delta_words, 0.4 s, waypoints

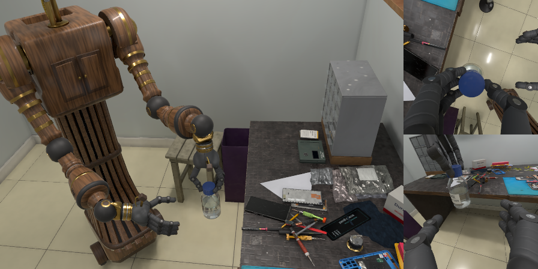R -185 915 797, 95 30 13, 13 3 -99, 110, tips 0 -64 145, 23 63 147, 0 63 147, -23 63 147. L -48 854 859, 2 97 -26, -100 0 -8, 41, tips 0 31 145, 23 -18 147, 0 -28 147, -23 -18 146. Camera 1014, -5 59 81, 100 9 0

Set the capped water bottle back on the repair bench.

R left 11 up 3 near 2 tipaway 0 open 1t500499500i500500500m500500500r500501500 L right 63 up 4 away 61 ccw 17 close 16t500487497i500507498m500507498r500506498
